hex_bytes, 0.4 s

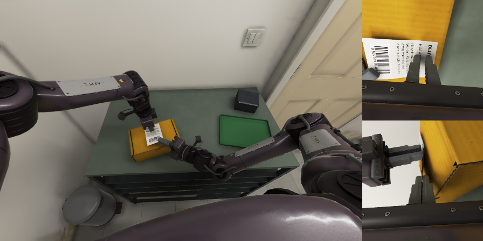R -90 575 329, -84 17 52, 15 98 -9, 0. L -145 580 404, 8 100 3, -32 0 95, 9. Base. Head -16 52. Camera 668, 0 79 61, 100 0 0

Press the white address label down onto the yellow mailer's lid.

8017FA7ED804804812E408047FC80E800800800E98800800800800800
